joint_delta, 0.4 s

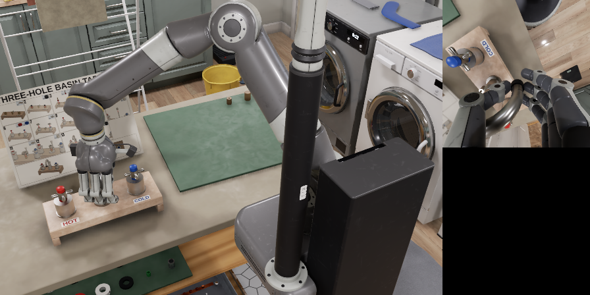R joints -21 31 37 99 -40 66 -100, 420 418 171, 0 0 -100, -85 53 0, 23, tips 0 -22 175, 30 18 177, 0 25 179, -30 18 177. Torso joints 813. Base. Camera -586 558 1054, 71 -35 -61, -45 -89 -2

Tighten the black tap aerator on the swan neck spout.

R463487450501536489732507t500496500i500504500m500503500r500504500 B500500500
